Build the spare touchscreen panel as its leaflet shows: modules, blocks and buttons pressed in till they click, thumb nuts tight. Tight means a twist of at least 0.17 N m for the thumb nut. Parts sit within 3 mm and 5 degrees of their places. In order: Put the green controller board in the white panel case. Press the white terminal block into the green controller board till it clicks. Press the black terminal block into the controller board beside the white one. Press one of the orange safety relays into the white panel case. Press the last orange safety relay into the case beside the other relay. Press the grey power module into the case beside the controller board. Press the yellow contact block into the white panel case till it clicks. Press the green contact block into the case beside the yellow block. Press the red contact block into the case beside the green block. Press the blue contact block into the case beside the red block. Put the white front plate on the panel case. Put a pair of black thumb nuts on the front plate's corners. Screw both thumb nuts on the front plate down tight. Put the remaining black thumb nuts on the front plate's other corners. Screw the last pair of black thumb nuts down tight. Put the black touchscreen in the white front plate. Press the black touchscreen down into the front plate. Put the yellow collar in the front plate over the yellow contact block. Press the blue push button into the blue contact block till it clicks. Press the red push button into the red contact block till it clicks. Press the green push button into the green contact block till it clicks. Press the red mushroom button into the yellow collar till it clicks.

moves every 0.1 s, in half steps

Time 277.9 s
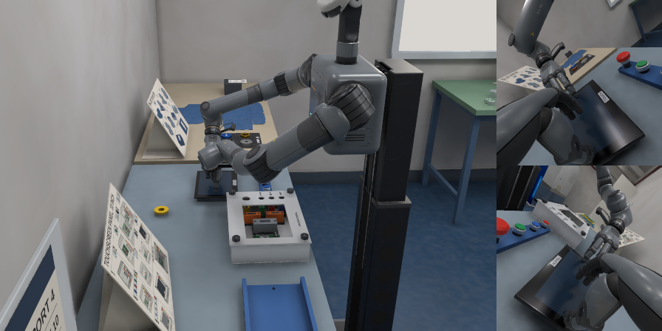C524 R471718731501598480505480402056t517514623i527587624m506587624r487540566e539634749 L470715693499598520505520402057t517486623i527413624m506413624r487460567e512649586

R500478500t500497500 L499478498t500505500
Rt499493500 Lt500507500
hold
Rt500496500
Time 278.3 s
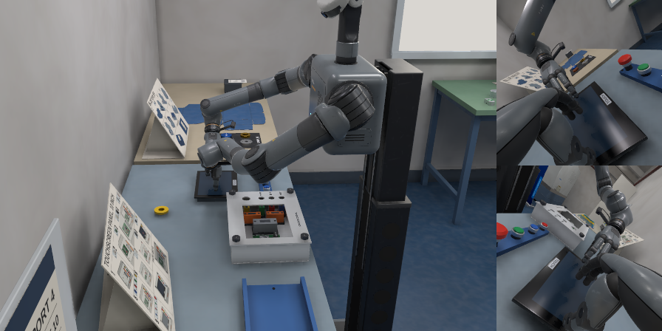C524 R471716731501598480505480402062t517508623i527587624m506587624r487540566e540632750 L470714693499598520505520402064t517493623i527413624m506413624r487460567e511648585

hold
hold
L501500502
L501502502
R500500503 L500502497503500500500
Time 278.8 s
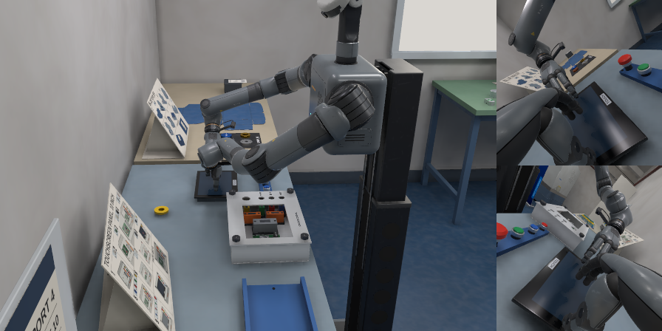C524 R471716731501598480505479402063t517507623i527587624m506587624r487540566e540632750 L470714693499598521505521402064t516493623i527413624m506413624r487460567e511648585

R500496518492502499500 L500498482508502501500
R502492530486502499500 L500494466513502500500
R501496520490502501500 L498496473510502499500
L499498490
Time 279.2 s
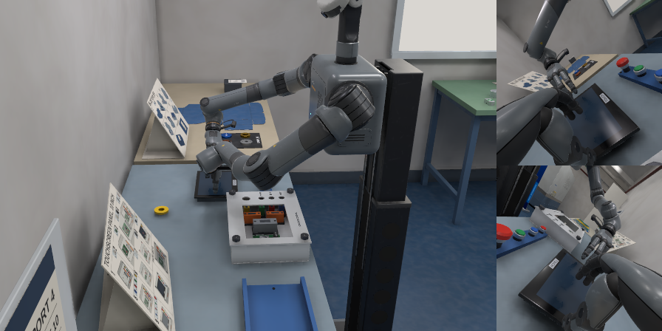C524 R471715735501596473504473404063t517507623i527587624m506587624r487540566e538634749 L470713688499596528503528404064t516493623i527413624m506413624r487460567e512650578

hold
hold
L500500500
hold
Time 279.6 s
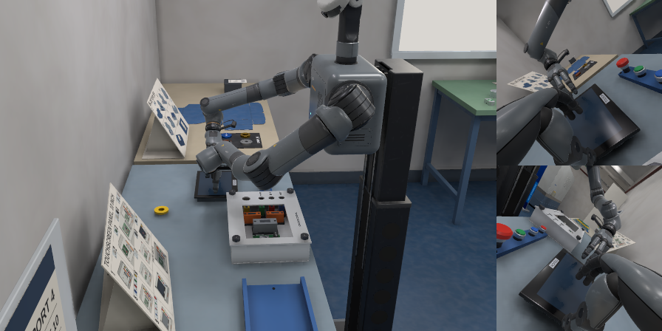C524 R471715735501596473504473404063t517507623i527587624m506587624r487540566e538634748 L470713688499596527503527404064t516493623i527413624m506413624r487460567e512650578

R500506500 L500508500
R500520500 L500522500e501502507
R500532500 L500534500e503504510
R500536500 L500536500
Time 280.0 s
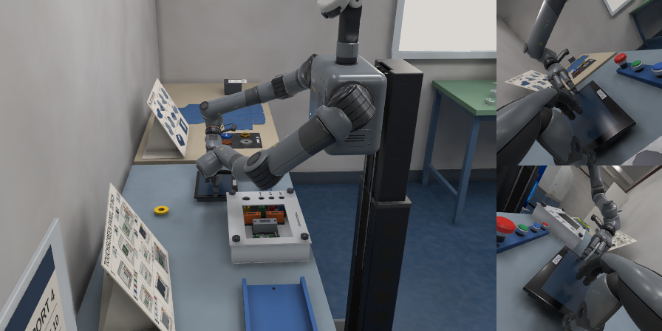C524 R471720735501596472504472404063t517507623i527587624m506587624r487540566e537637747 L470719688499596527503527404064t517493623i527413624m506413624r487460567e512651580

R500530500 L501532502
R500520500 L502524499
R502512496 L501514502
R501506489 L501504510
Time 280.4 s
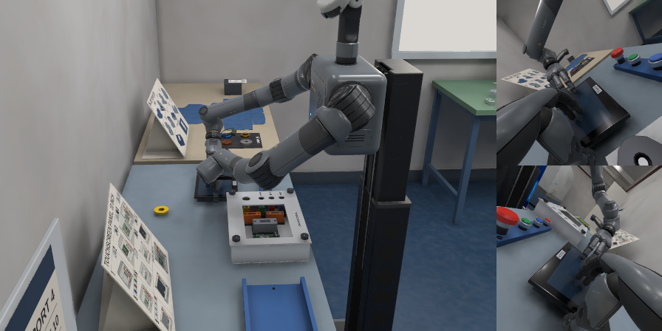C524 R471725734501596473504473404063t517507623i527587624m506587624r487540566e535640744 L470723689499596528503528404064t517493623i527413624m506413624r487460567e514652583

R501502486 L499500514
R501500486 L499500514
R501500486 L500500513
R500500487t500503501 L502498512
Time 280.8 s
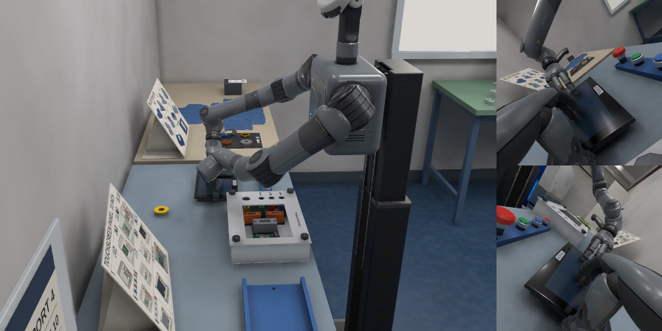C524 R471725732501596473504473404068t517502623i527587624m506587624r487540566e536640745 L470723691499596527504527404069t516498623i527413624m506413624r487460567e514652586

R498500488t500505501 L501498510t501494501
R499500490t500507501
Rt500510501 Lt501491501
Rt500512501 Lt500489501
Rt501514501 Lt500487500
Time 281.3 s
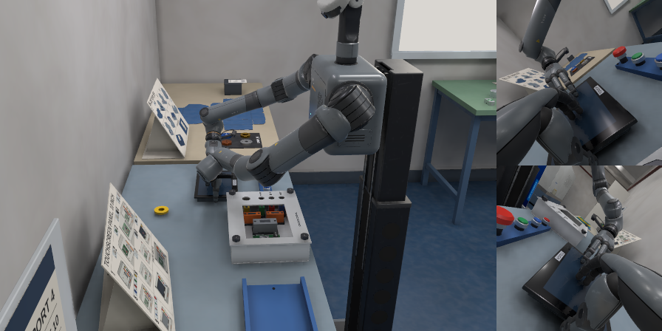C524 R471725732501596473504473404070t516500623i527587624m506587624r487540566e537640745 L469723692499596527504527404071t517500623i527413624m506413624r487460567e514652587

Rt501515500 L502496506t500486500
Rt501516500 L502496506t500485500
R499496493t501516500 L502494506t500490501i500501500m500501500
R499490493t501517500 L502488506i500504500m500503500r500500499
R499484493t501518500 L504480507t500487501i500505500m500505500r500500497
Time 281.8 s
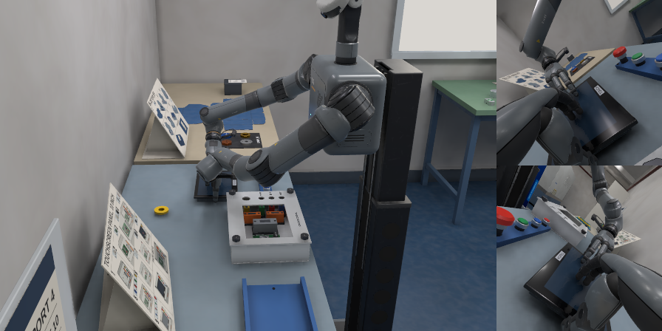C524 R471724732501596473504473404067t517503623i527587624m506587624r487540566e537639745 L469723692499596527504527404070t516501623i527415624m506415624r487460566e514652586

R499476493t501518500 L504472507t501483500i500506500m500505499
R501466492t501518500e504478515 L502464506r500500497
R499460490 L502460506t501491500i500495500m500496500r500500503
R499466490t501519500 L504464507t501491500m500494501
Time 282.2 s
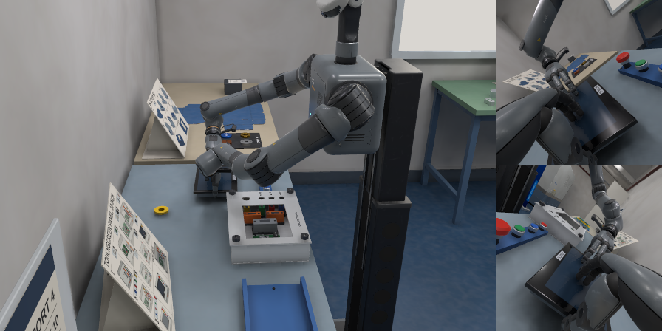C524 R471718732501596474503474404066t517504623i527587624m506587624r487540566e539635748 L469717692499596527504527404068t517500623i527416625m506416624r487460565e512650583

R499482490497498500500 Lt501490500r500500503
Rt501519500 L504488507t500488500
Lt500487500
Rt501519499 Lt500486500m500501500
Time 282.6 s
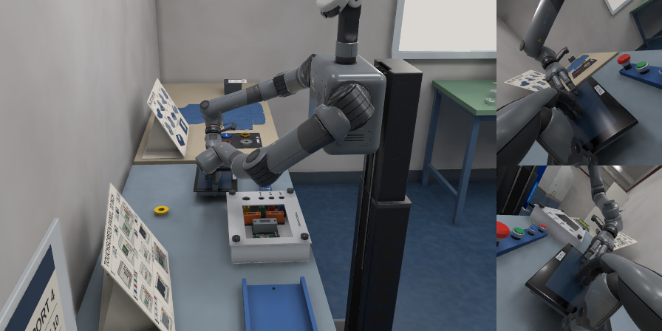C524 R471717732502596473504473404065t517505624i527587624m506587624r487540566e539635748 L469716691499596527504527404071t517500623i527413624m506412625r487460567e512650583

R499484490 L505480509t500485500
R498466488t501519499 L505464509t500483500
R498446488t501520499 L505442509t500482500
R501426489 L505420509t501481500
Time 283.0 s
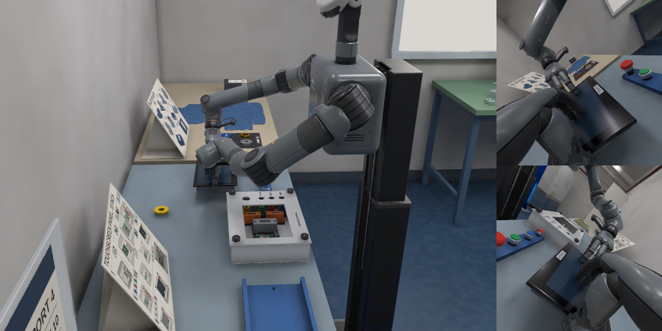C524 R471710732502596473504473404065t517505624i527587624m506587624r487540566e541632750 L469709691499596527504527404070t516500623i527413624m506413625r487460567e511649580

R501422489 L505416509t501480500e479474481
R501436489 L505430509t501479500e481476487
R500460487 L505454509t502478500
R498480488 Lt502476499
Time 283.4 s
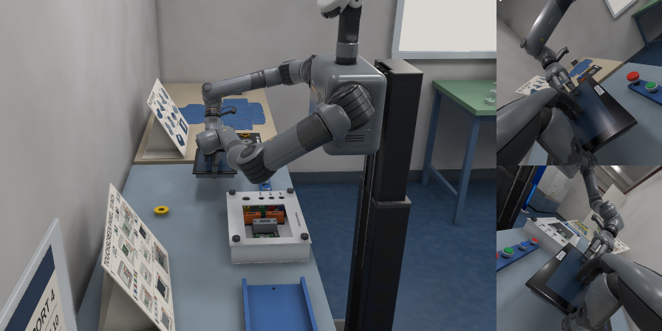C524 R471699732501596473504473404065t517505624i527587624m506587624r487540566e544625754 L469698691499596527504527404070t516500623i527413624m506413625r487460567e507645576

Rt501521498 L503488510t502475499
Lt502474499
Lt502474499
hold
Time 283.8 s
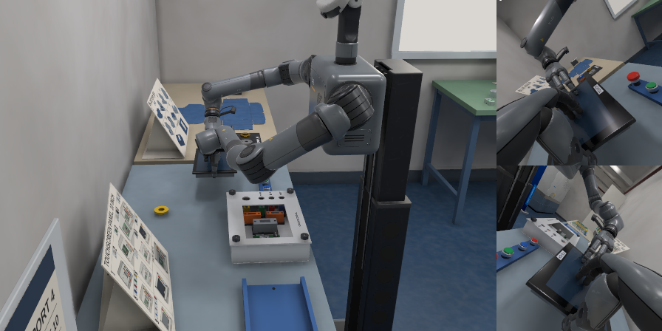C524 R471699732502596473504473404065t517505623i527587624m506587624r487540566e544624754 L469698691499596527504527404069t516498623i527413624m506413625r487460567e507644576

Rt502522498 Lt503473499
Rt502523498 Lt503473498
Lt503472498
Rt502524499 B500500498
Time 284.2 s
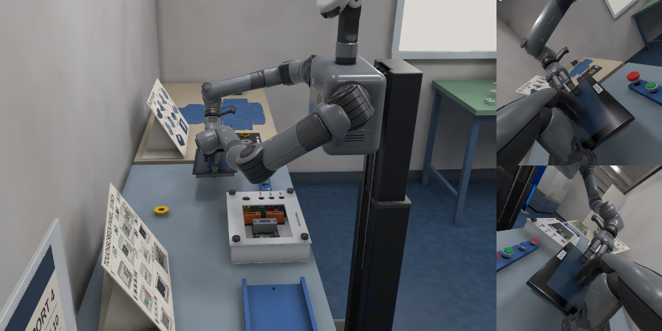C524 R471699733502596473504473404066t517504623i527587624m506587624r487540566e544624754 L469698691499596527504527404067t517496623i527413624m506412624r487460567e507644576

Lt503472498 B499500496
Rt502525499 B499500494
Lt503472498 B499500491
Rt502527498 B498500489
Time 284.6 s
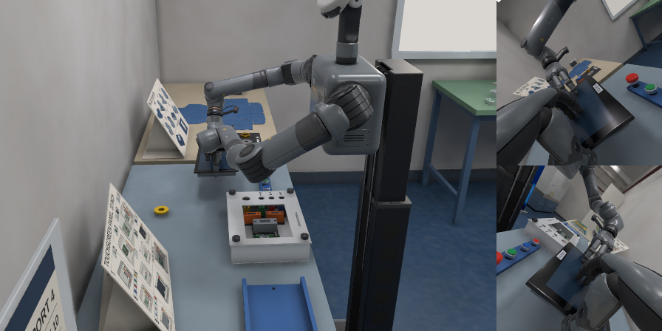C524 R473699735501596473502473404066t517504623i527587624m506587624r487540566e546624755 L471698693500596527502527404066t517495624i527413624m506412624r487460567e507644577

Lt502471497m500502500 B498500488
Rt502527498 B498500488
Rt502528498 B497500486
Lt502471497 B497500485
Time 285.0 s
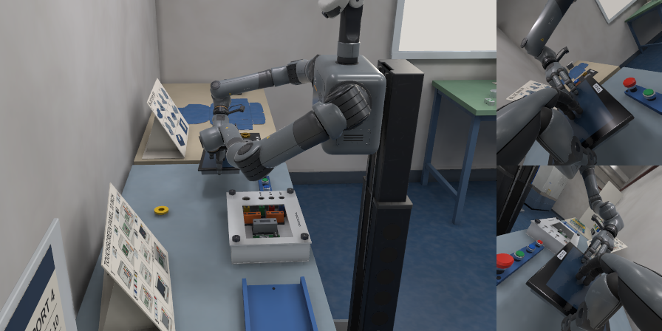C524 R479699739500596473498473404066t517504623i527587624m506587624r487540566e552624756 L474698698501596527498527404066t517495623i527413624m506412624r487460567e506644581

Rt502529498 B497500484
Lt502471497m500503500 B497500484
B497500483
Rt502529497 Lt502470497 B497500483
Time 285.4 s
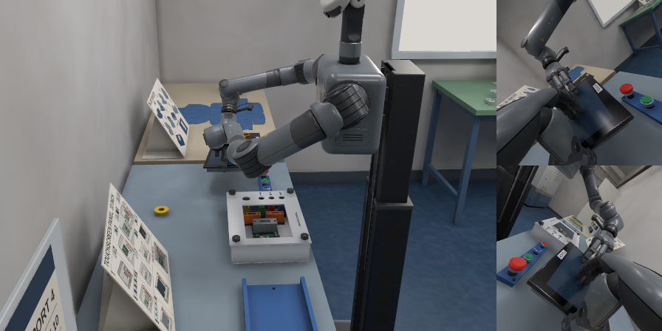C524 R486699745499596473493473404065t517505624i527587624m506587624r487540566e560624758 L479698704502596527493527404066t517495624i527413624m506412624r487460567e504644585

Rt502529497 B497500483
B497500484
Rt502530497 B497500484
B497500484
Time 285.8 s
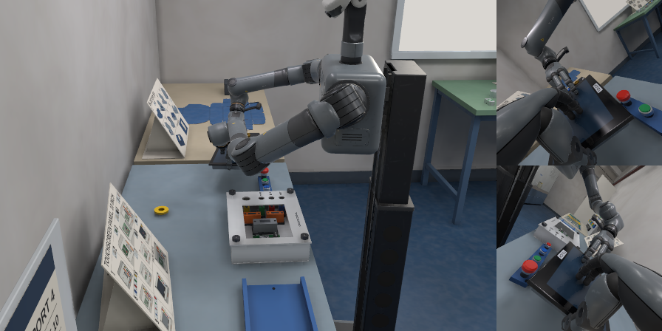C524 R493699750497596474488473404065t517505624i527587624m506587624r487540566e567624759 L484698709504596526488527404066t517495624i527413624m506412624r487460567e504644589

B497500485
Lm500503500 B497500487
B498500488
Lm500504500 B498500490
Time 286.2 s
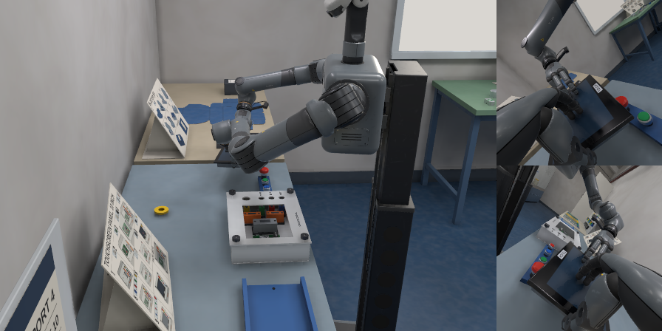C524 R499699754496596474484473405065t517505624i527587624m506587624r487540566e574624760 L489698713505596526484527405066t517495624i527413624m506412624r487460567e503644592

B498500491
B499500493
B499500495
B499500497
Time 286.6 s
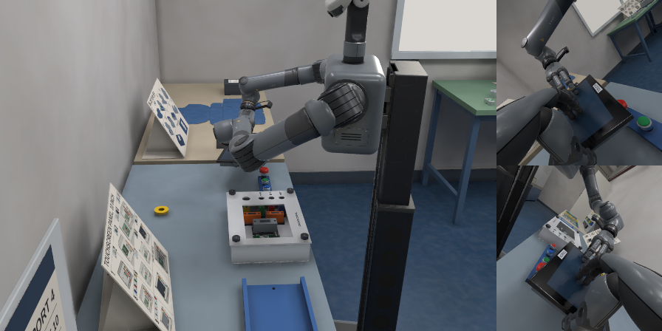C524 R502699755496596474482473405065t517505624i527587624m506587624r487540566e578624760 L491698715505596526482527405066t517495624i527413624m506413624r487460567e503644594

hold
Lt502471497 B500500499
B500500497
B499500495
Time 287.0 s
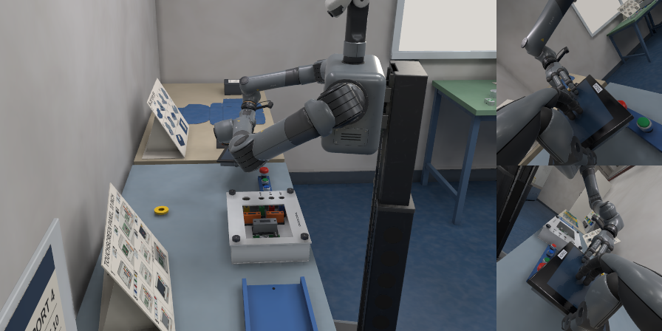C524 R503699756496596474482473405064t517506624i527587624m506587624r487540566e578624760 L492698716505596526482527405066t517495624i527413624m506413624r487460567e503644595

B499500493
B498500491
B498500489
B498500488
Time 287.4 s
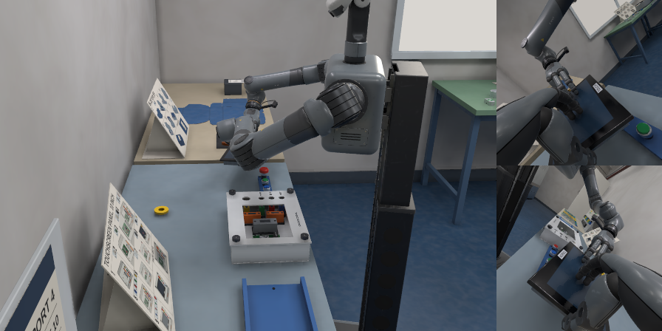C524 R507699758495596474479473406064t517506624i527587624m506587624r487540566e583624760 L495698718506596526479527406066t517495624i527413624m506413624r487460567e502644597

Rt501529497 B498500487
B497500485
B497500484
B497500484
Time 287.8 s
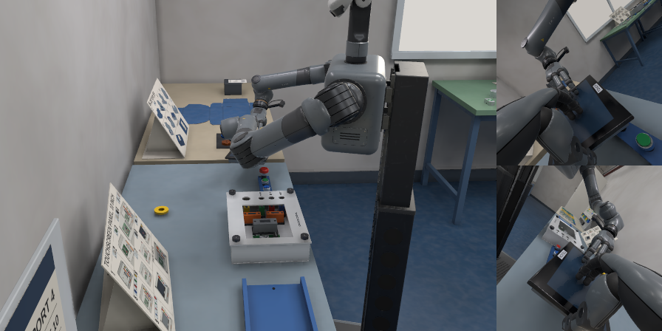C524 R514699762494596474475473407064t516506624i527587624m506587624r487540566e589624760 L500698723507596526475527407066t517495624i527413624m506413624r487460567e502644601

Rt502529497 Lt502472498m500503501 B497500484
B497500483
B497500483
Lm500502500 B497500483
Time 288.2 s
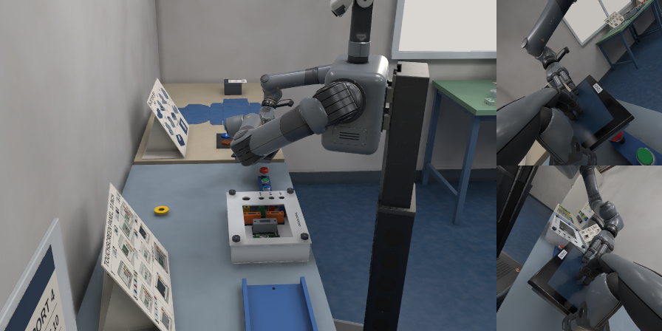C524 R522699765492596474470473408064t516506624i527587624m506587624r487540566e597624760 L506698727509596526470527408066t516496624i527413624m506414625r487460567e502644605

B497500484
B497500485
B497500486
Rt503529497 Lm500501500 B497500487
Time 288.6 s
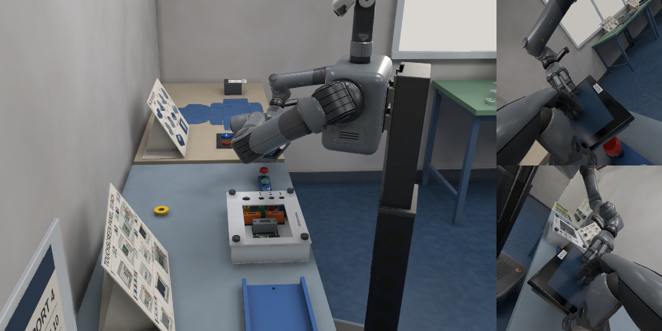C524 R530699768491596475466473410064t516506624i527587624m506587624r487540566e605624759 L512698731510596525466527410066t516496624i527413624m506414625r487460567e502645609

Lt503470497 B498500488
B498500490
B498500492
Lm500501499 B499500494
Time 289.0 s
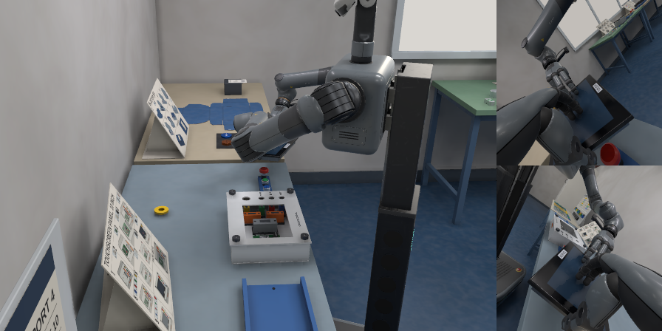C524 R535699770490596475463473411064t517506624i527587624m506587624r487540566e610624759 L516698733510596525463527411066t517495624i527413624m506413625r487460567e502644612

R493492485 B499500495
Lm500501500
hold
Rt502529497
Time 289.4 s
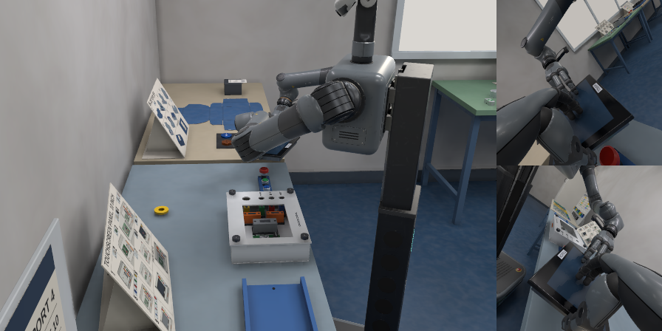C524 R536699770490596475462473411064t517506624i527587624m506587624r487540566e611624758 L517698733511596524462527411066t517495624i527413624m506413624r487460567e502644613

Lt502470497
Lm500500501
hold
hold
hold
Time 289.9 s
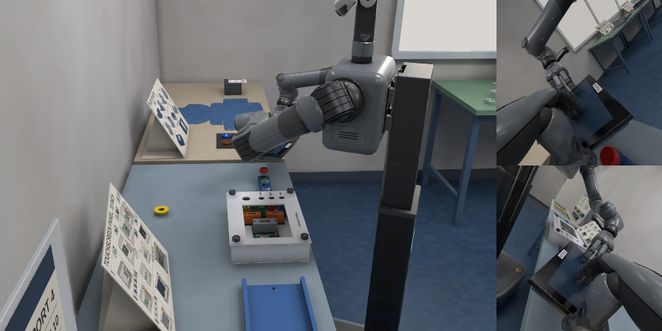C524 R536699770490596475462473411065t517506624i527587624m506587624r487540566e611624758 L517698733511596525463527411066t517495624i527413624m506413625r487460567e502644613

hold
R490492466 L509488489
R489492444 L509488467m500500499
R489490418 L508486444502500499500
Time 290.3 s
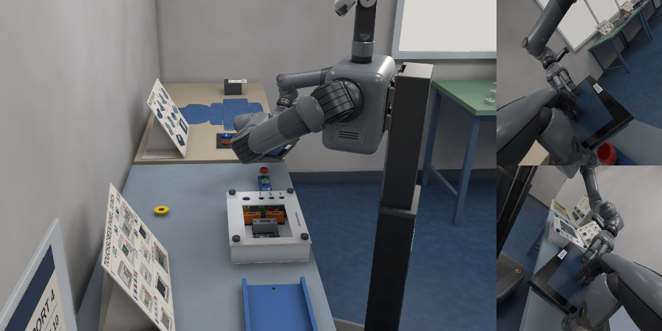C524 R536699766490596475462473411064t517506624i527587624m506587624r487540566e613623758 L516698729511596525463527411066t516495624i527413624m506413625r487460567e501645608

R487488401 L505486425
R484486396498496501500 L507486418503496500500
R482488398497492503500e504488502 L507486418502492499500t503470497m500500501
R482490398496488501500 L510486419502492499500
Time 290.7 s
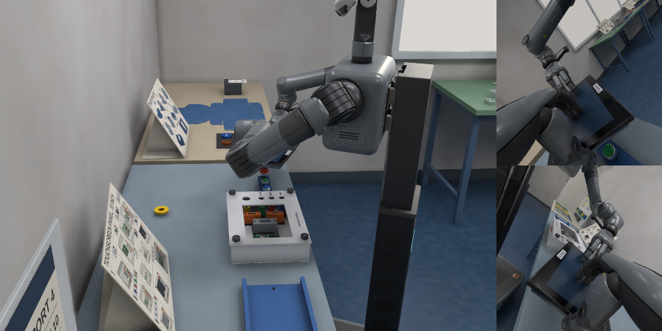C524 R533698748491597476465474410064t517506624i527587624m506587624r487540566e617620758 L516697710509596525466527410066t516495624i527413624m506413624r487460567e499648588

R480490399496488501500 L511486420502490499500
R482490398496488501500 L511486420500490497500
R481490396496488501500 L510486419500490497500t503470496
R481490396496488501500 L510486419502490499500
